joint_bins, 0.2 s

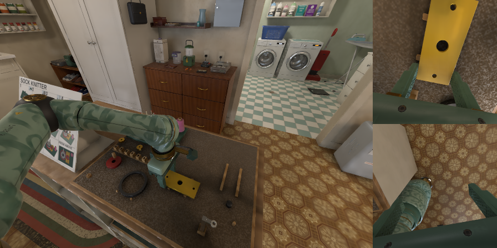R joints 145 76 -108 119 158 -132 93, 402 -363 233, -1 0 -100, 0 -100 0, 110. L joints 100 53 -98 126 112 -98 13, 423 207 33, 0 -1 -100, -100 1 0, 55. Torso joints 223. Base. Camera 197 36 470, 73 33 -60, 41 -91 0

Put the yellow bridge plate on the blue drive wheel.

128 128 128 128 128 128 128 255 132 128 129 129 133 126 129 105 128 128 128 128
